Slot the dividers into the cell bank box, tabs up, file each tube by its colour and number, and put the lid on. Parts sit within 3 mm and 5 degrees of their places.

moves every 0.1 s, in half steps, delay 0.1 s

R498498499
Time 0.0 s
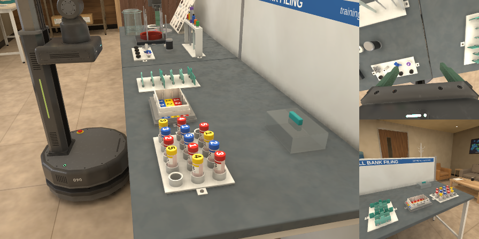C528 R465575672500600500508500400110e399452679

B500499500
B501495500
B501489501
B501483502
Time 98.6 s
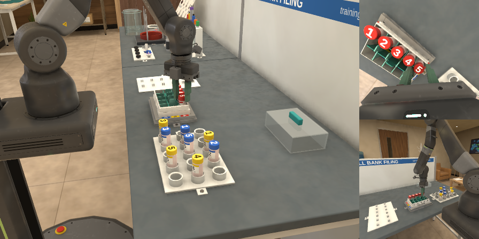C528 R498609495499600502584502445036e462465490

R498492499
R498476499
R501462494
R502450486
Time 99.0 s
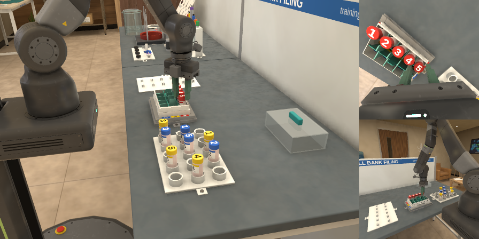C528 R498606495499600502584502445035e461464489

R507454466
R516472439
R526490413
R533498394498500499500
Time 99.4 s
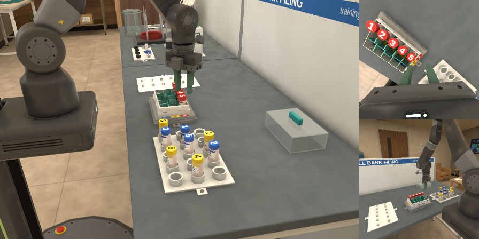C528 R500598488499600502584502445035e456459482

R535500384
R535500379
R534500381498500499500
R533500383496500498500
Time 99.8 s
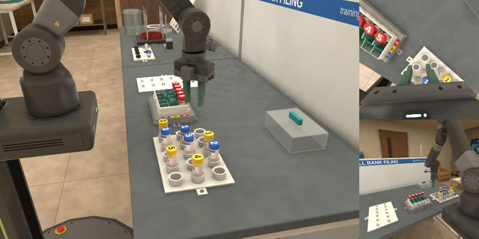C528 R509598461499600502584502445035e463459468

R530502395
R525504410
R519516432
R512532455
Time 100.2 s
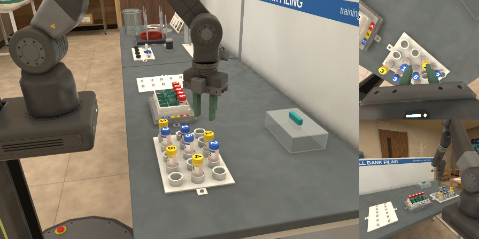C528 R516599439500600501584501445035e468462456

R507542475
R501546489
R499538497
R498524499
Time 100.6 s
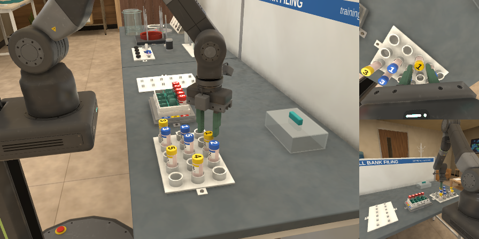C528 R517608434499600501584501445035e476468452

R497510501
hold
hold
hold
hold
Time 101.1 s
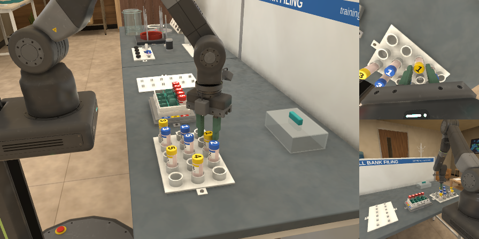C528 R517611434500600500584500445035e478470452

hold
hold
R498498504
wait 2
R498500499
R498500499498500499486
hold
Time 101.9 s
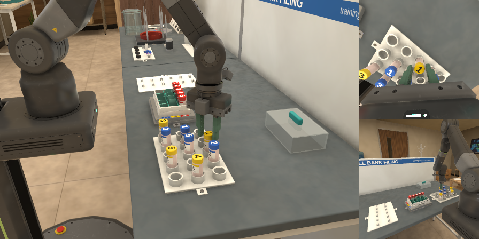C528 R517611435500600500584500445035e478470452

hold
hold
hold
hold
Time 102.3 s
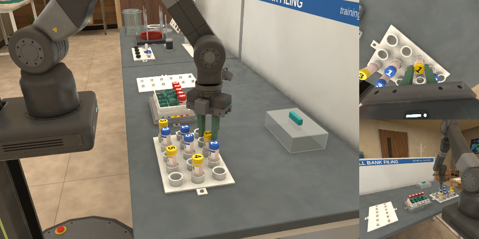C528 R517611435500600500584500445026e478470452

R497496501
R497484501
R497468501
R497442501
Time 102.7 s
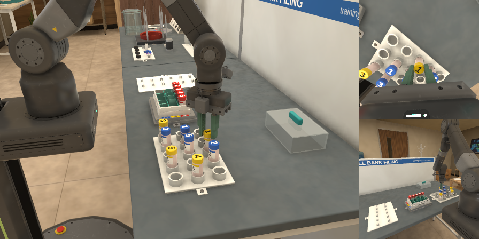C528 R517609435500600500584500445026e477469452

R498420504
R495410511
R490414526
R479430554
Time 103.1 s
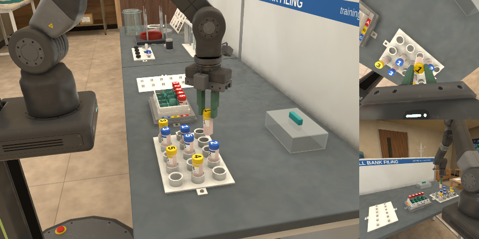C528 R517592436500600500584500445026e466460453

R469452580
R462474599
R459490611
R457498615
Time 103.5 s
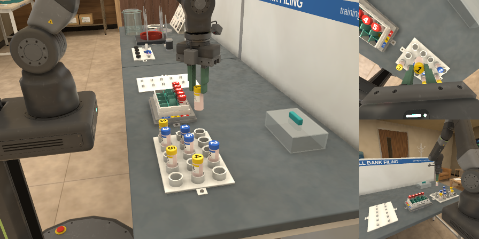C528 R510583454500600499584499445026e453453461

R457500615
R457500615
R457500615
R457500615
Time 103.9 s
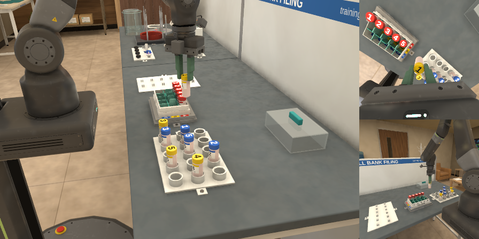C528 R502583476500600499584499445026e446451471

R457500615
R457500615
R460500614
R462500604
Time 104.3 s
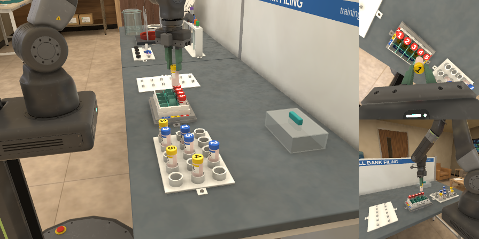C528 R491583504500600499584499445026e440451481

R465500592
R472502573
R481508555
R489520532
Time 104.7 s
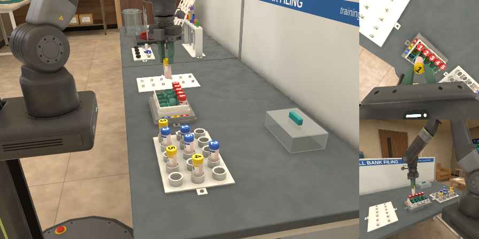C528 R485583522500600499584499445026e436452490

R495528515
R497526505
R497516501
R499506497
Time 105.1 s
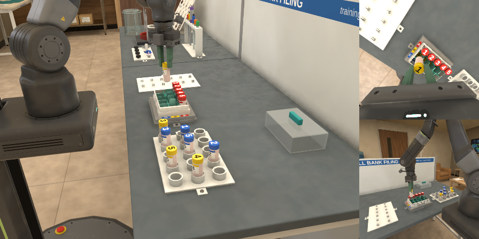C528 R484589526500600499584500445026e438455495

hold
hold
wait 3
R500500496
hold
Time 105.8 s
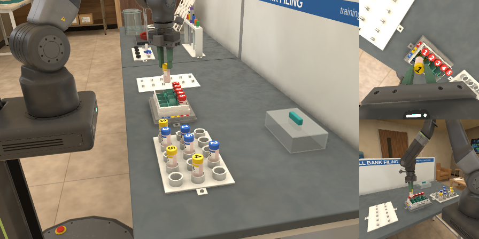C528 R484589526500600500584500445026e438456496

hold
hold
R498506499
R498518499
R498536499
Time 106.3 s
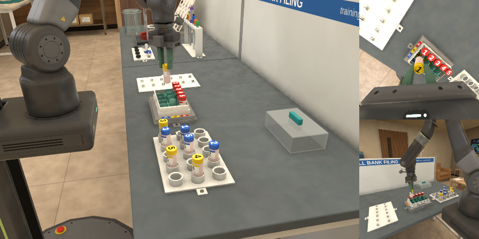C528 R484590526500600500584500445026e439456496

R499552497
R499558497
R499554497
R499544497
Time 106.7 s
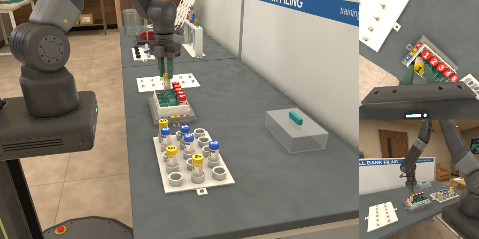C528 R484599526500600499584500445026e444461503

R499534497
R499520497
R498510499
hold
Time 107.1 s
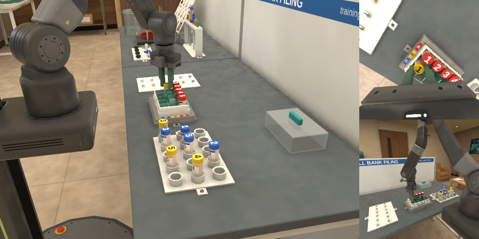C528 R484608526500600499584500445026e448466508

hold
R499502497502500501510
R499502497502500501509
hold
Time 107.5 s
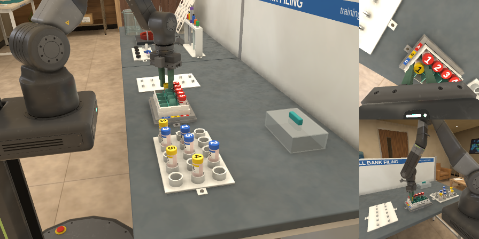C528 R484608526500600500584500445026e448466508

R498502499
hold
hold
R499490497
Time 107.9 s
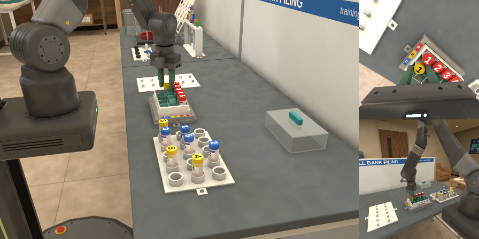C528 R484609526500600500584500445035e448466508

R499474497
R499460493
R498450481
R499456455
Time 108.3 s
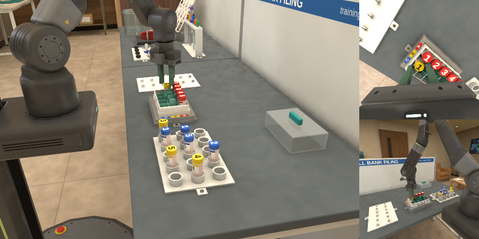C528 R484604525500600500584500445035e446463505

R501476423
R501492394
R501498377
R500498369
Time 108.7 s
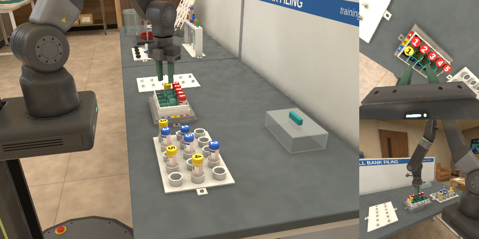C528 R484598510500600500584500445035e445457494

R499500367
R501500368
R501500368
R500500378
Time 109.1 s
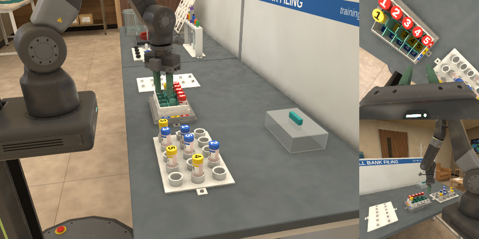C528 R484598482500600501584501445035e449454480

R501502394
R500512416
R500528438
R500542462
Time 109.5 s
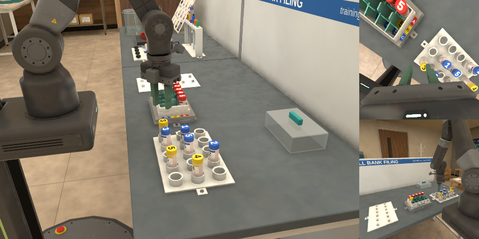C528 R484599459500600501584501445035e453454467

R500550482498500499500
R500544496
R500528500
R499512502
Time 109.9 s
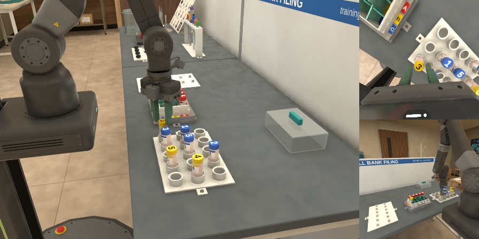C528 R485609454500600500584500445035e465461467

hold
R498500499
hold
hold
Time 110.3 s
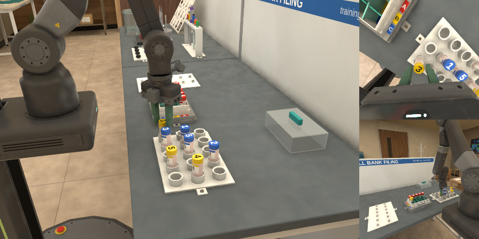C528 R485611454500600500584500445035e467462467

hold
hold
R496500503
hold
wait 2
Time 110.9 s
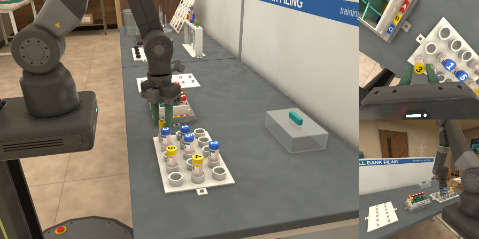C528 R485611454500600500584500445035e467462467

R498498499500500500486
hold
hold
R500500500
hold
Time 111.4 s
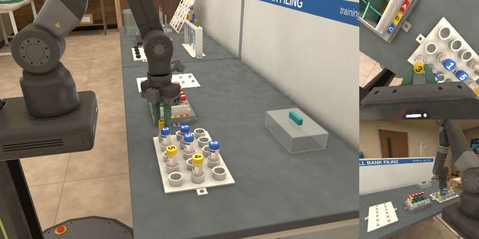C528 R485611454500600500584500445026e467462467

hold
R498494499
R498480499
R497458501
R497432501
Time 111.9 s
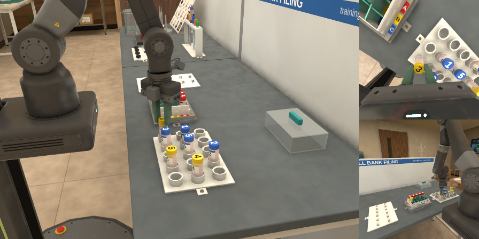C528 R485608454500600500584500445026e465461467

R499414506
R499408515
R500420538
R501440567
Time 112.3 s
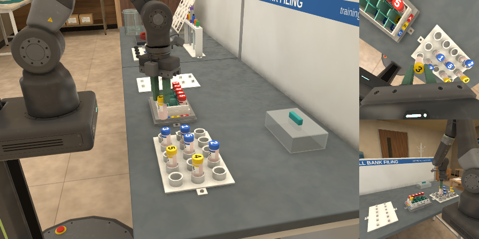C528 R485590457500600500584500445026e445450464

R504464595
R507484612
R506496618
R505500620
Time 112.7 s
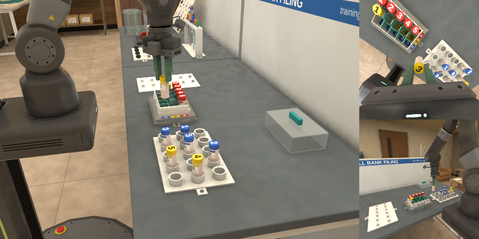C528 R486583478500600499584499445026e435447469

R505502615
R504502604
R504504586
R502506565
